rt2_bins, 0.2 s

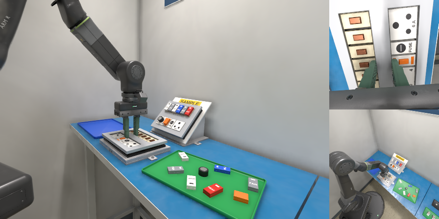R 442 -236 47, 0 0 -100, -90 44 0, 27. Camera -59 -587 248, 90 40 -17, 41 -91 4

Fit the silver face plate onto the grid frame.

0 128 128 128 128 128 128 178
